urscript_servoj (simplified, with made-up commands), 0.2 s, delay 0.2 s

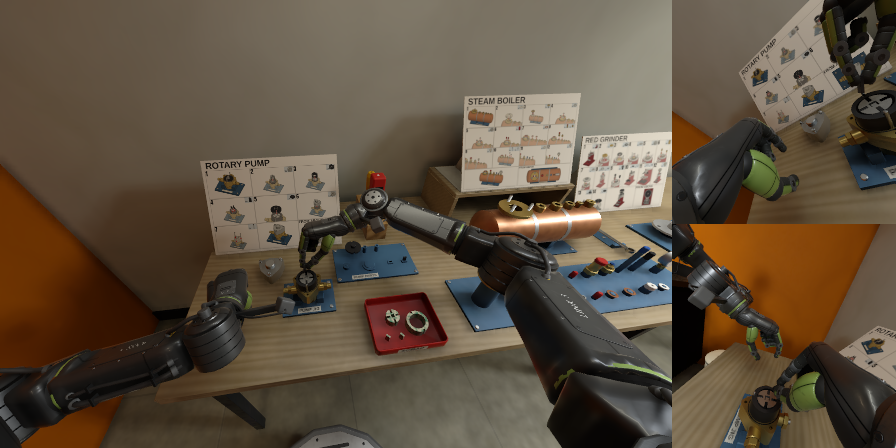R joints 70 29 -75 76 134 -61 -52, 472 11 130, -33 44 -83, 14 90 42, 0, tips 15 40 124, 16 54 126, 6 45 62, -10 43 56, -22 42 50. L joints 48 44 -72 137 2 -103 84, 430 159 87, 33 7 -94, -92 -20 -34, 23, tips 14 -20 125, 15 -74 125, 7 -44 74, -10 -40 66, -21 -39 60. Torso joints 363. Base. Head -8 40. Camera 107 -11 561, 76 -11 -65, -14 -99 0
right: servoj([1.2265, 0.5131, -1.3117, 1.3231, 2.3325, -1.0635, -0.9001])
right: rq_move(255)
right: set_thumb([0.015, 0.040, 0.124])
right: set_index([0.016, 0.054, 0.126])
right: set_middle([0.006, 0.045, 0.062])
right: set_ring([-0.010, 0.043, 0.056])
right: set_little([-0.022, 0.042, 0.050])
left: servoj([0.8391, 0.7592, -1.2614, 2.3956, 0.0277, -1.8048, 1.4645])
left: rq_move(193)
left: set_thumb([0.014, -0.020, 0.125])
left: set_index([0.015, -0.074, 0.125])
left: set_middle([0.007, -0.044, 0.074])
left: set_ring([-0.010, -0.040, 0.066])
left: set_little([-0.021, -0.039, 0.060])
set_torso([0.363])
set_base([0.000, 0.000, 0.0000])
set_head([-0.1380, 0.7016])

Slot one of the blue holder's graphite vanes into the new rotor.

right: servoj([1.2157, 0.4876, -1.3137, 1.2721, 2.3286, -1.1097, -0.9368])
right: set_thumb([0.016, 0.049, 0.121])
right: set_index([0.018, 0.044, 0.122])
left: set_thumb([0.015, -0.020, 0.125])
left: set_little([-0.021, -0.039, 0.059])
set_base([0.000, 0.000, -0.0001])
